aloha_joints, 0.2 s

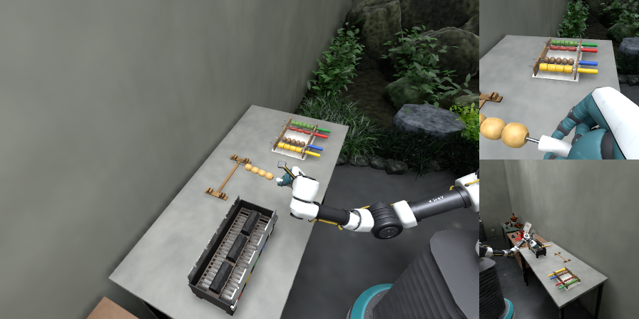R joints 59 -5 60 -55 -100 119, 651 -336 212, 53 -31 -79, -50 -87 0, 5, tips 15 32 124, 16 59 125, 6 44 69, -9 40 60, -20 37 56. Torso joints 293. Base. Camera 726 382 1030, 9 -71 -69, -100 -6 -6
[1.036, -0.079, 1.039, -0.954, -1.753, 2.076, 0.05, 0.015, 0.032, 0.124, 0.016, 0.059, 0.125, 0.006, 0.044, 0.069, -0.009, 0.040, 0.060, -0.020, 0.037, 0.056, 0.293, 0.000, 0.000, 0.000]

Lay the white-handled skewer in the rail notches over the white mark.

[1.035, -0.077, 1.041, -0.952, -1.750, 2.076, 0.00, 0.016, 0.044, 0.121, 0.017, 0.050, 0.122, 0.006, 0.043, 0.069, -0.010, 0.040, 0.060, -0.019, 0.037, 0.057, 0.293, -0.009, 0.038, 0.073]
